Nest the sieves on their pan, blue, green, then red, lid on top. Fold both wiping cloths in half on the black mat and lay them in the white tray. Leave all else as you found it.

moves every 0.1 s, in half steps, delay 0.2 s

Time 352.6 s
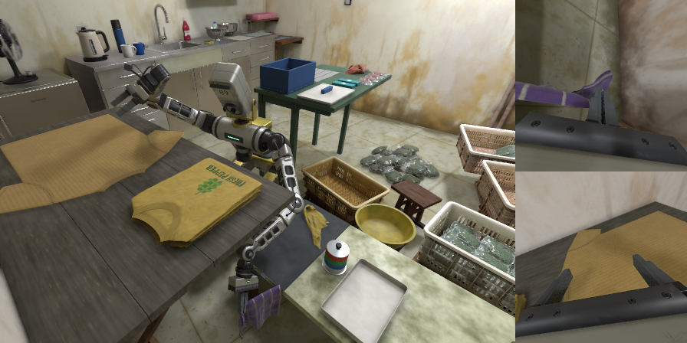C535 R360594495425546453446499584110e371610571 L478750381491574433425451455002e532695468

hold
L450482487
hold
L448480486
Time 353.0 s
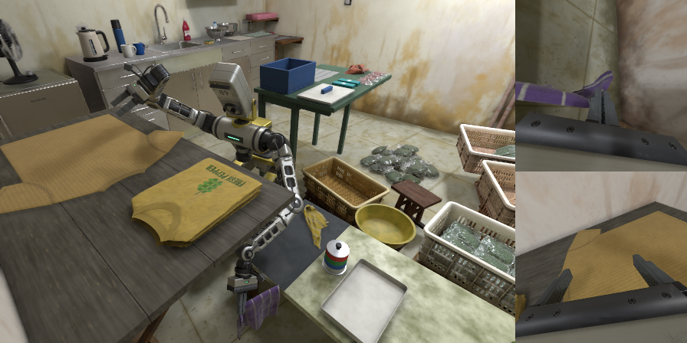C535 R360594495425546453446499584110e371610571 L477750381491574433425451455002e532695468

hold
L448480486
hold
L448480486
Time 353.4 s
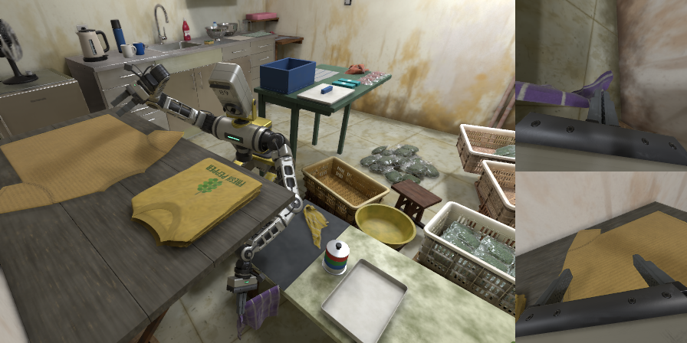C535 R360594495425546453446499584110e371610571 L477750381492574433425451455002e531695468

L446480486
hold
hold
L446478486
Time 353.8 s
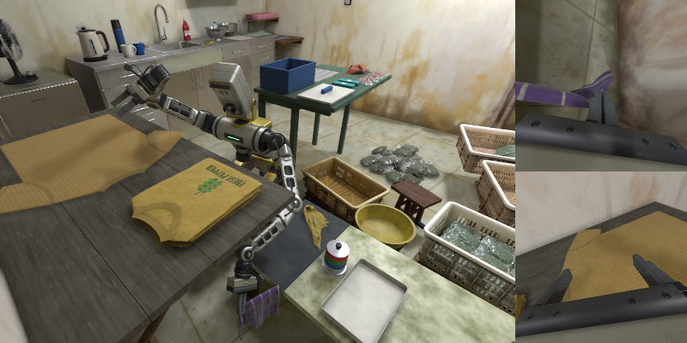C535 R360594495425546453446499584110e371610571 L477750381492574433425451455002e531695468

hold
L444478484
hold
hold
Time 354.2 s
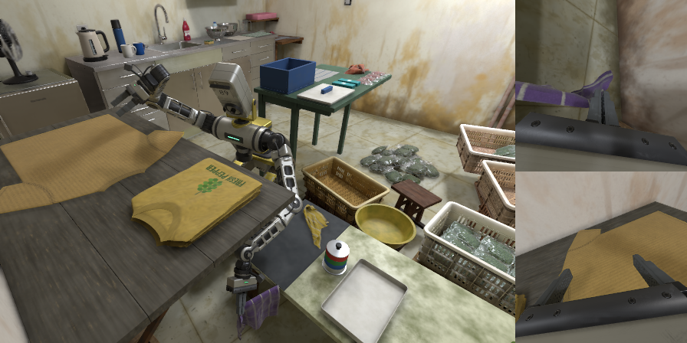C535 R360594495425546453446499584110e371610571 L477750381492574433425451455002e531695468

L444478486
L442478485
hold
hold
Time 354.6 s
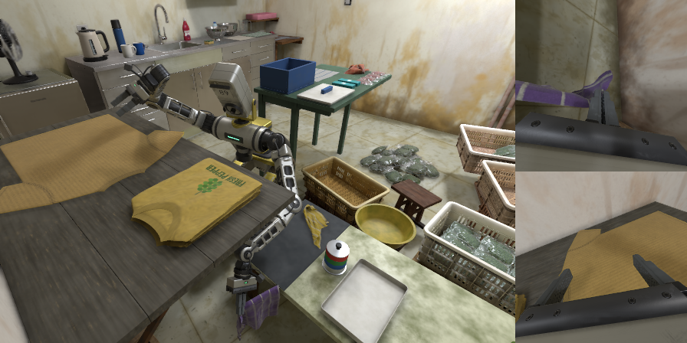C535 R360594495425546453446499584110e371610571 L477750380492574434425452455003e530695468

hold
L446480484
hold
L444478486
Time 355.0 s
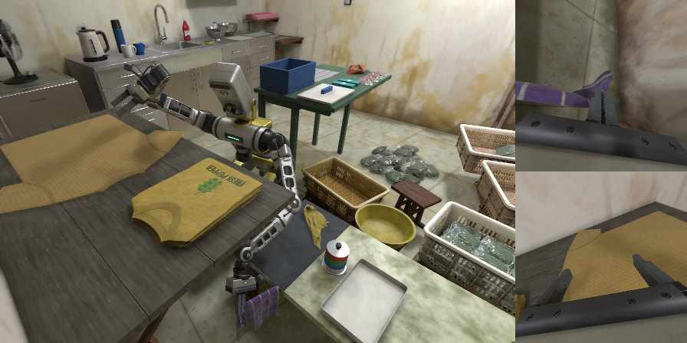C535 R360594495425546453446499584110e371610571 L476750380492574433425451455003e530695468

L444478486
L444478486
L442478485
hold
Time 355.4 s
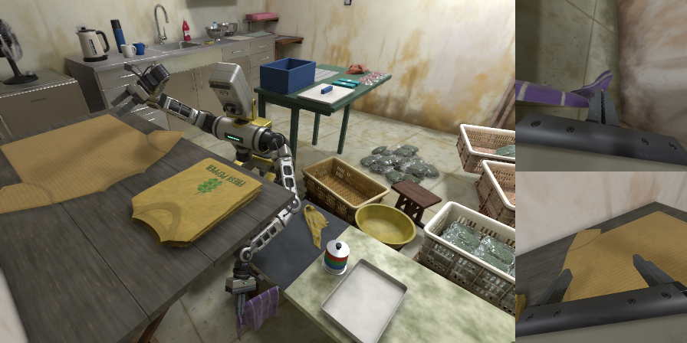C535 R360594495425546453446499584110e371610571 L476750380492574434425452455003e529695468

L442478485
hold
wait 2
L440478483
hold
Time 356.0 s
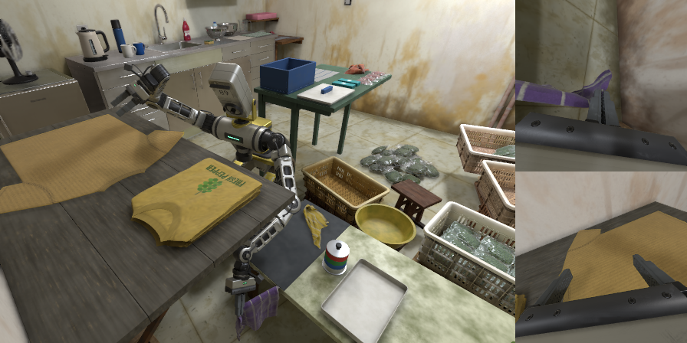C535 R360594495425546453446499584110e371610571 L476750380493575434425452454003e529695467

L440476485
hold
L440476485
hold
L438476482
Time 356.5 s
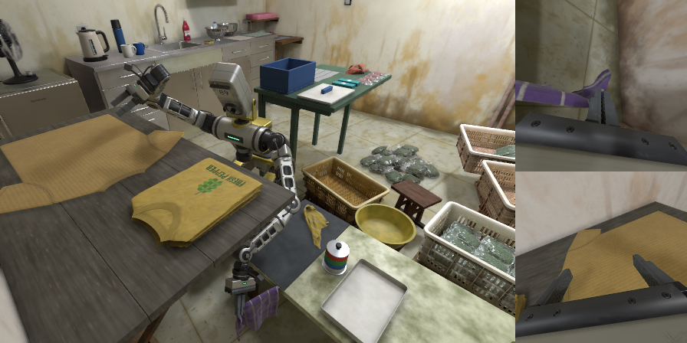C535 R360594495425546453446499584110e371610571 L476750380493575434425452454003e528695467

hold
hold
R500500498 L505508497
R503500496 L508500499
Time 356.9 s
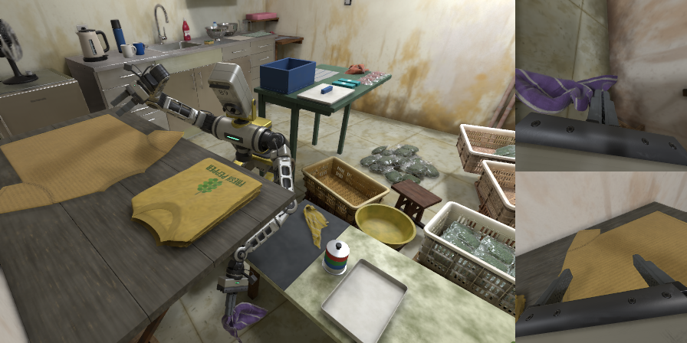C535 R360594495425546453447499585110e371610572 L467747378485571431427445459002e525695467

hold
hold
L498502500
hold
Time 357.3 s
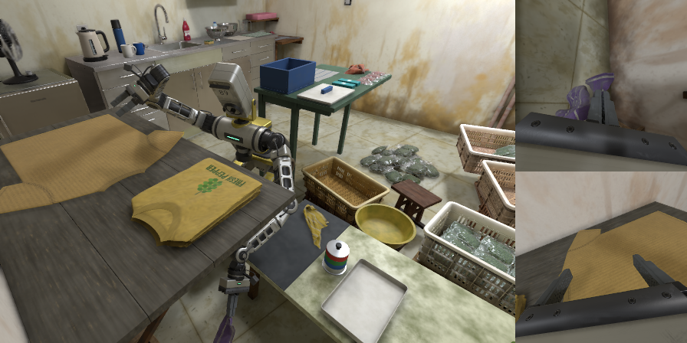C535 R360594494425546453447499585110e371610571 L468747377485571431428444459002e525695467

R500500502 L498500502
L496500501
R498500502
hold
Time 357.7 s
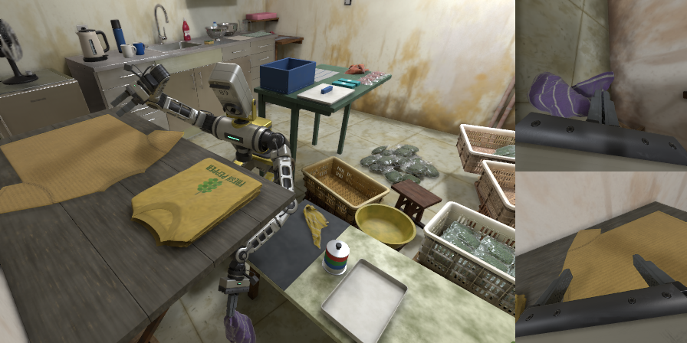C535 R360594494425546453446499584110e371610571 L468747378485571431428444459002e525695467

hold
hold
hold
hold
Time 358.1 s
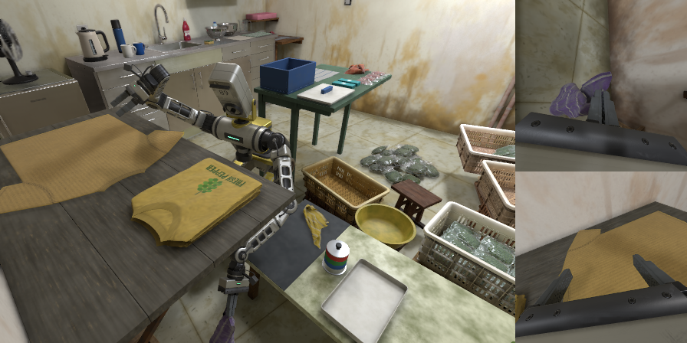C535 R360594494425546453446499584110e371610571 L468748378485571431428444458002e525695467

hold
hold
hold
hold
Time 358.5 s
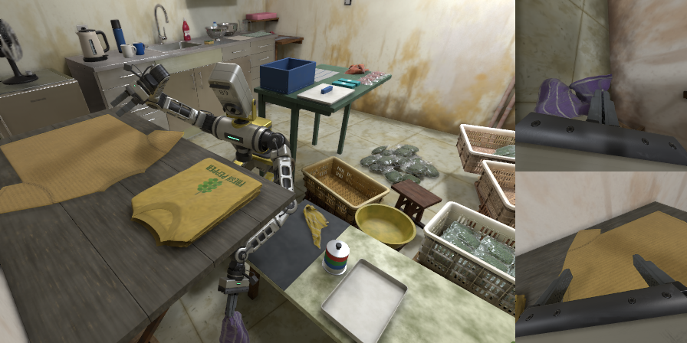C535 R360594494425546453446499584110e371610571 L468748378485571431428444458002e525695467

hold
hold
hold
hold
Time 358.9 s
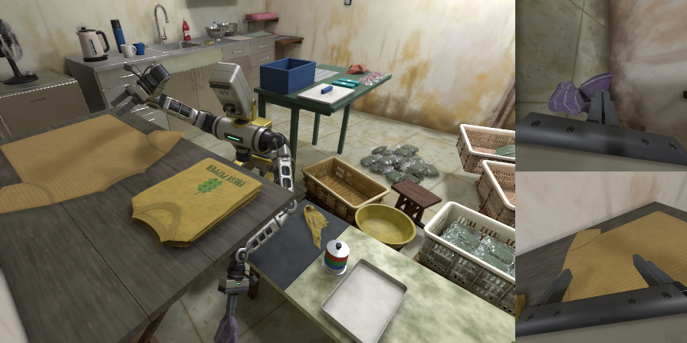C535 R360594494425546453446499584110e371610571 L468748378485571431428444458002e525695467

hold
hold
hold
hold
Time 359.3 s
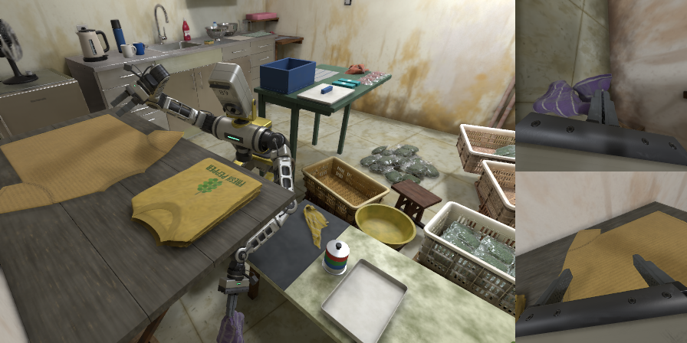C535 R360594494425546453446499584110e371610571 L468748378485571431428444458002e525695467

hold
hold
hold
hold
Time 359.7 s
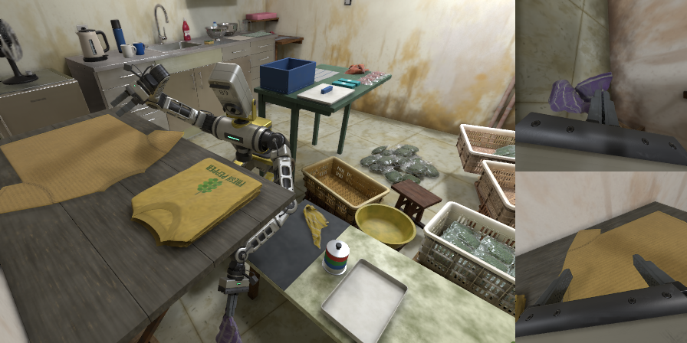C535 R360594494425546453446499584110e371610571 L468748378485571431428444458002e525695467

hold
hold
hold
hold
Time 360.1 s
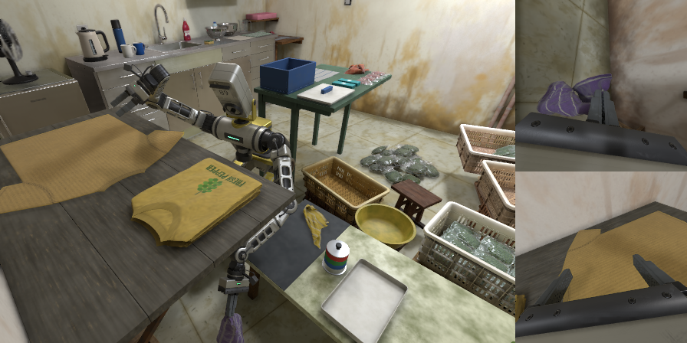C535 R360594494425546453446499584110e371610571 L468748378485571431428444458002e525695467

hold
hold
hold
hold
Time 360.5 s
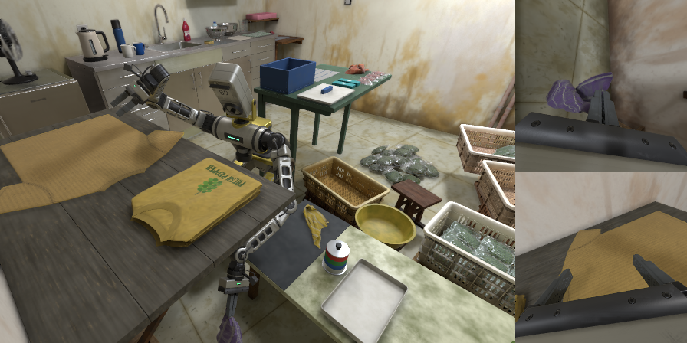C535 R360594494425546453446499584110e371610571 L468748378485571431428444458002e525695467

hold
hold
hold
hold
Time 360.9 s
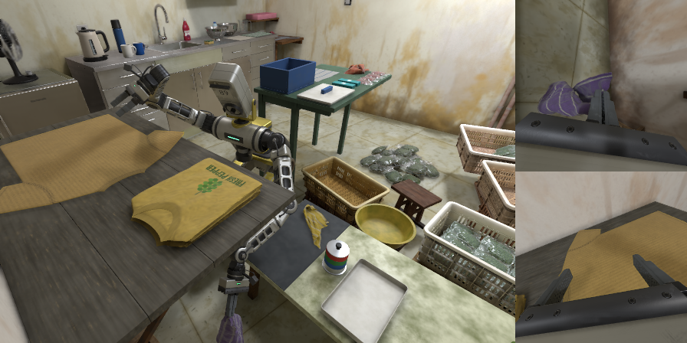C535 R360594494425546453446499584110e371610571 L468748378485571431428444458002e525695467

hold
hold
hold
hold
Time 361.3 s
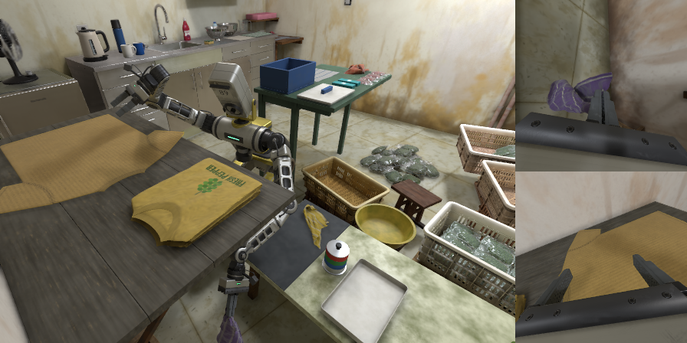C535 R360594494425546453446499584110e371610571 L468748378485571431428444458002e525695467

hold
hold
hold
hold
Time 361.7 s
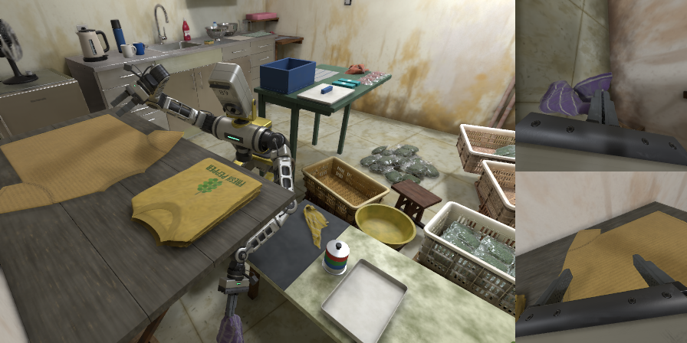C535 R360594494425546453446499584110e371610571 L468748378485571431428444458002e525695467

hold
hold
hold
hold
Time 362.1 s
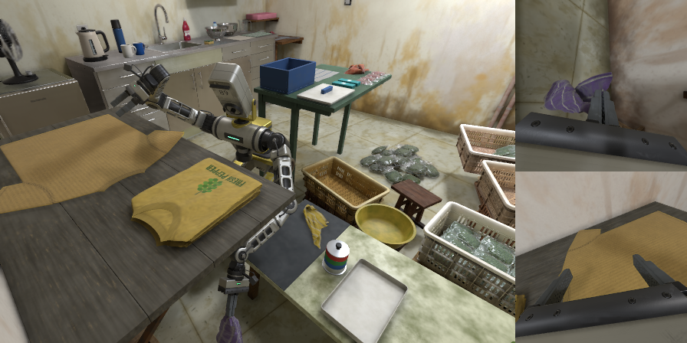C535 R360594494425546453446499584110e371610571 L468748378485571431428444458002e525695467

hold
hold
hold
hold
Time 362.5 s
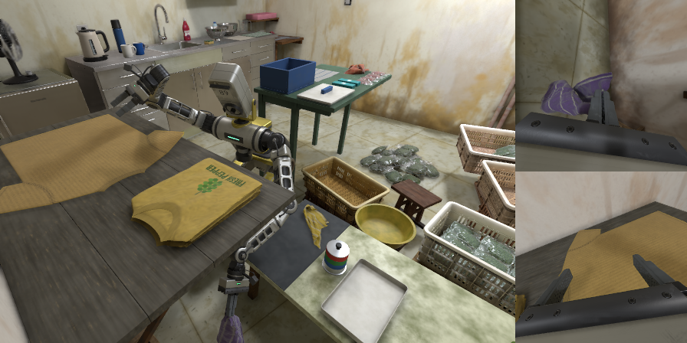C535 R360594494425546453446499584110e371610571 L468748378485571431428444458002e525695467

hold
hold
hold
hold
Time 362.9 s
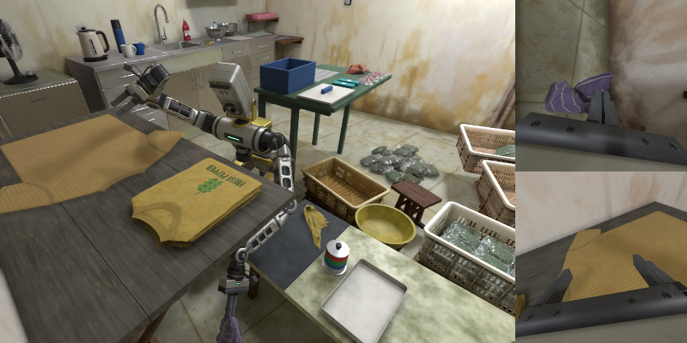C535 R360594494425546453446499584110e371610571 L468748378485571431428444458002e525695467

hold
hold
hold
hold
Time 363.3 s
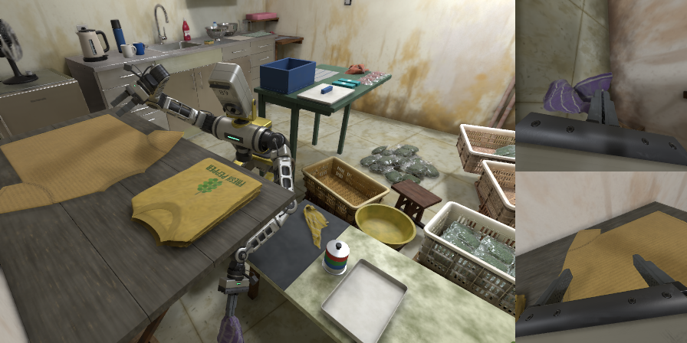C535 R360594494425546453446499584110e371610571 L468748378485571431428444458002e525695467

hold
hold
L501498504
L500496512502500498500
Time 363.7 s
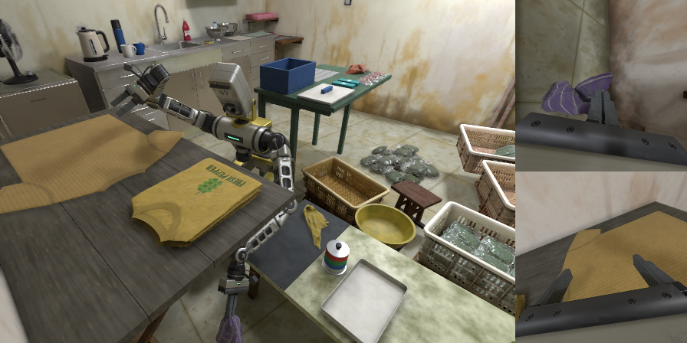C535 R360594494425546453446499584110e371610571 L468748378485571431428444458002e525695467

L499494518
L497490526505500497500
L498488534507498495500
L496484542507498493500
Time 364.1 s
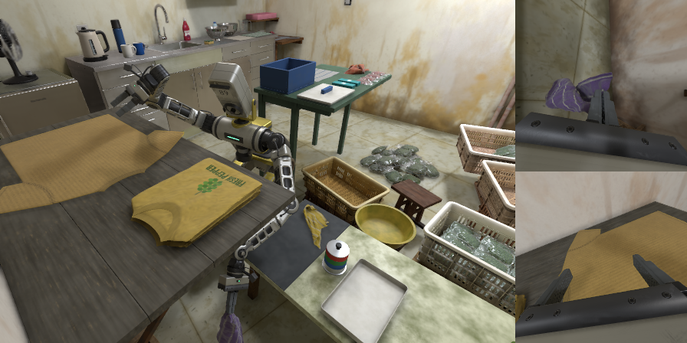C535 R360594494425546453446499584110e371610571 L468747381486572432427446458002e527695467

L495484550509498494500
L496482556511498494500
L499480559512498492500
L499480561510498492500
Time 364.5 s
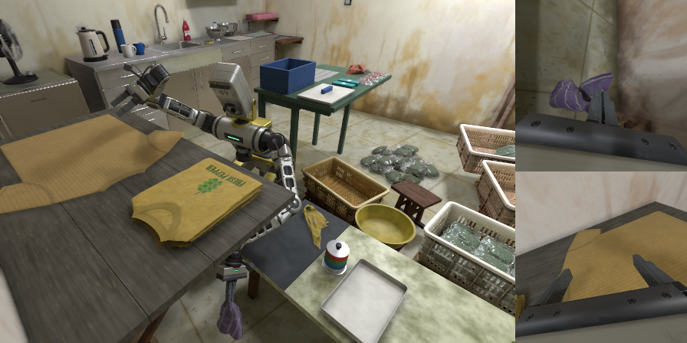C535 R360594494425546453446499584110e371610571 L467743389490576436426451454002e530695468

L501482559509498494500
L508484558509498494500
L512486557507498493500
L515488554507498495500
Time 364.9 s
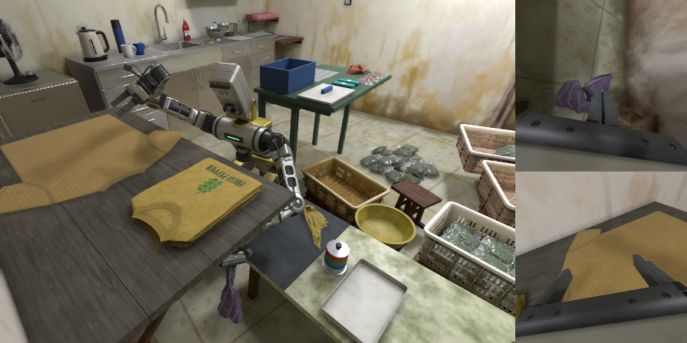C535 R360594494425546453446499584110e371610571 L467739404495581442424459449002e534695468

L521492551507498497500
L525494549505500497500
L528496546503500496500
L533498543
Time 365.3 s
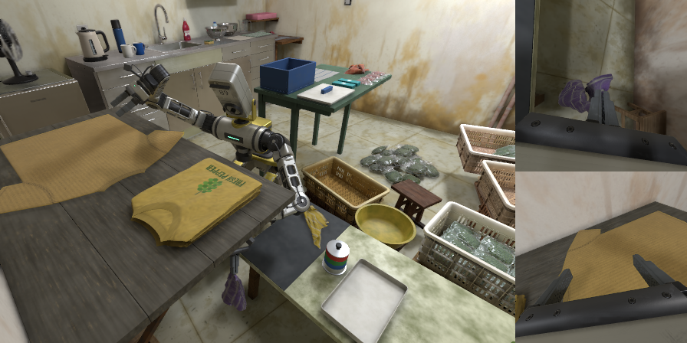C535 R360594494425546453446499584110e371610571 L471736415498584446424464447002e539695470

L535500541502500498500
L537500539503498496500
L540500536503498494500
L542502534503498494500
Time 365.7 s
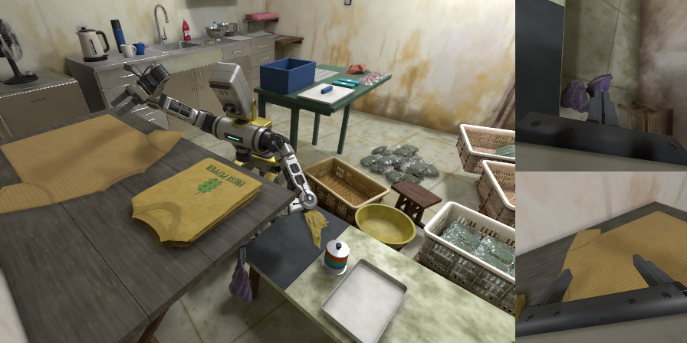C535 R360594494425546453446499584110e371610571 L478736425500585447423466446002e547694472

L545504533503498492500
L547504531504498491500
L550504528506498489500
L552504526506496487500
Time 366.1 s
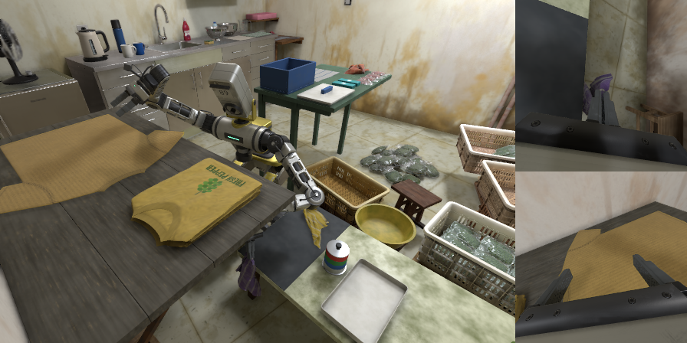C535 R360594494425546453446499584110e371610571 L488736432504586448422471445002e555691475

L553504524507496485500
L555506522507496485500
L555506520509496485500
L556506518509496483500
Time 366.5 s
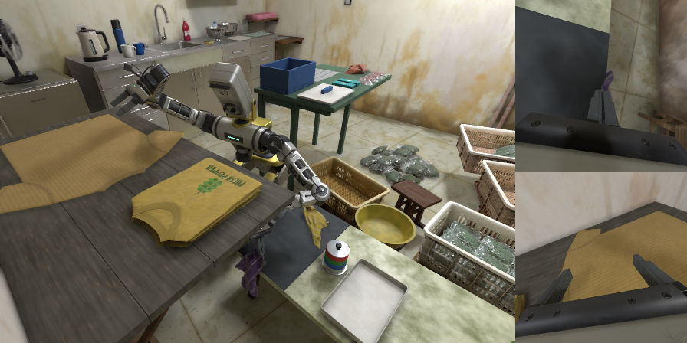C535 R360594494425546453446499584110e371610571 L498737437513587452421479442002e562687477

L556506518508496481500
L556506518508496481500
L556506518509496483500
L556508518509496483500
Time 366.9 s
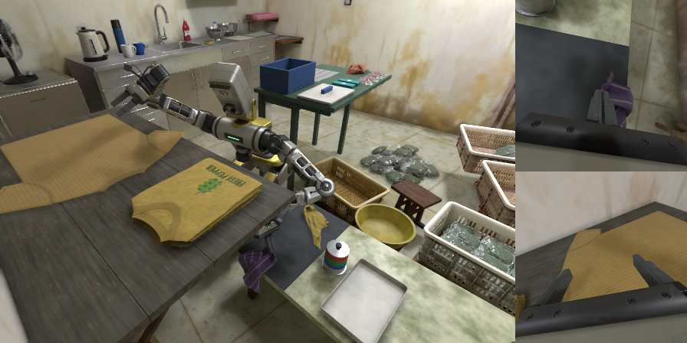C535 R360594494425546453446499584110e371610571 L512738442526587458421494439002e567682478

L556510518509496483500
L554512518507494483500
L554514518507494483500
L552516518509496483500
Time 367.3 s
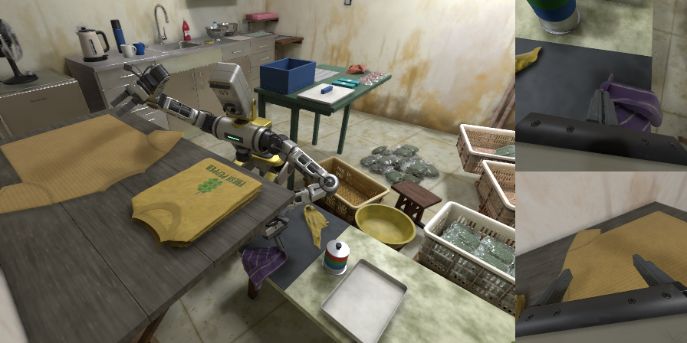C535 R360594494425546453446499584110e371610571 L524740446538585464423507436002e571677479

L552518518509496485500
L550520515508496487500
L544518514506498487500
L536516513506498489500
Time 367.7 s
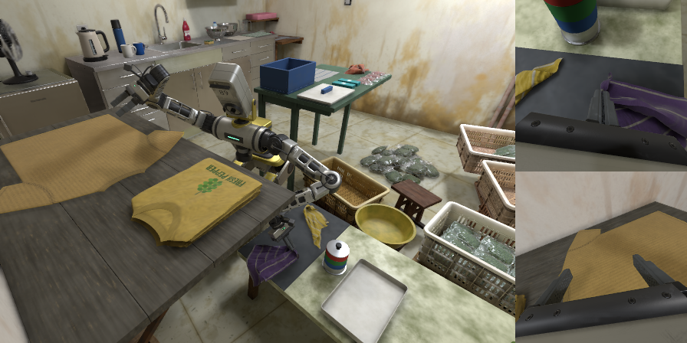C535 R360594494425546453446499584110e371610571 L535744450549582471427520434002e574674481

L531514510505498493500
L523512506503498494500
L515508505503498494500
L511506504
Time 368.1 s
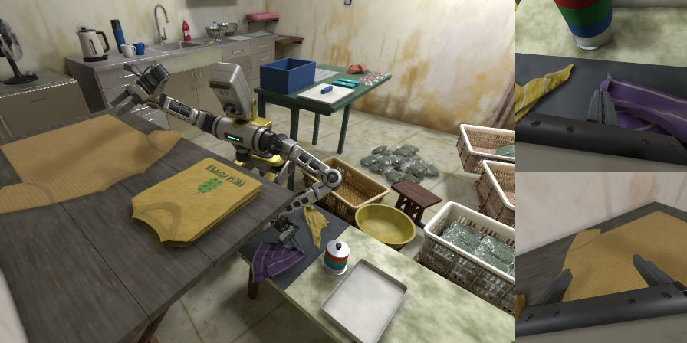C535 R360594494425546453446499584110e371610571 L543747452555580475430527434002e576672482

hold
hold
hold
hold
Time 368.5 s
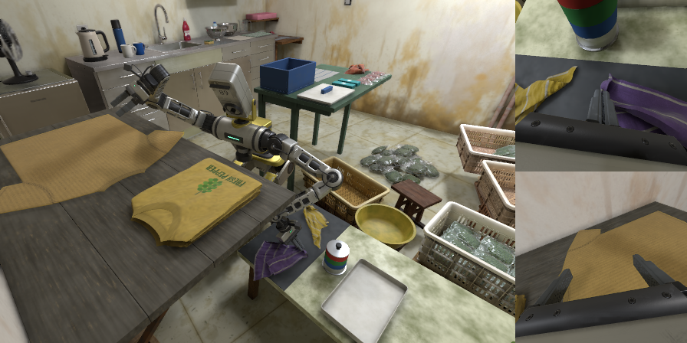C535 R360594494425546453446499584110e371610571 L545748453556579476431529434002e576672482

L509502498
L518502493
L522502492
L520502491
L513502494
hold
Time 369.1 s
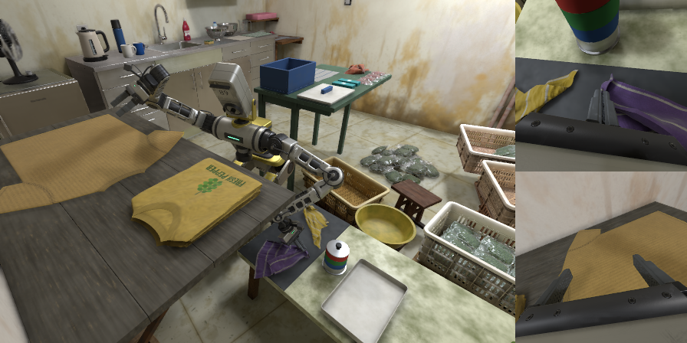C535 R360594494425546453446499584110e371610571 L547749452556579476431529434002e577669482

hold
hold
L500500500500500498514
hold
hold
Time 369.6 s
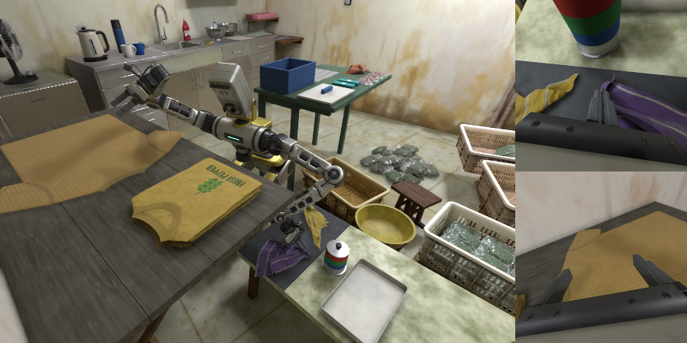C535 R360594494425546453446499584110e371610571 L549749451556579476431529434002e577668482

hold
L507498505505500495514
L517494517515500484500
L524488525525500476506
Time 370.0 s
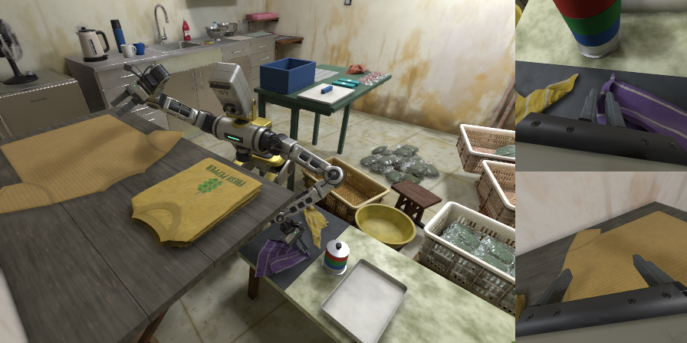C535 R360594494425546453446499584110e371610571 L549749451557579476431530434016e577669482

L531472530528500471500
L519462518520492479506
L489456494504476499500
L466464473489462516500
